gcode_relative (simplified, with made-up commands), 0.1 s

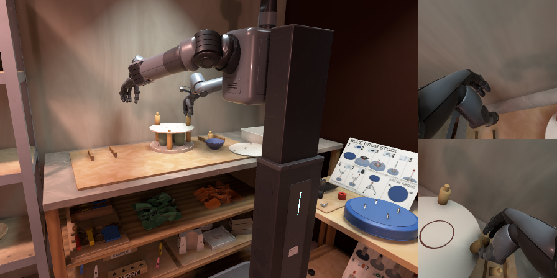R 644 14 998, 3 0 -100, 99 -16 3, 31, tips 17 23 123, 26 70 125, 6 70 125, -14 64 121. L 769 299 1074, 1 1 -100, -94 -34 -1, 49, tips 17 -14 123, 27 -80 124, 6 -79 124, -16 -80 121. Base. Camera -695 681 1240, 83 -50 -25, -51 -86 2

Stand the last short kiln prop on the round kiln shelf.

T1 G91 G1 X-1.3 Y-16.9 Z-1.3 A0.0 B0.2 C0.0 S54.6
T1 M100 (thumb) 0.0 -2.2 0.0
T1 M100 (index) 0.1 2.4 0.0
T1 M100 (middle) 0.0 2.2 0.0
T1 M100 (ring) -0.3 4.1 0.0
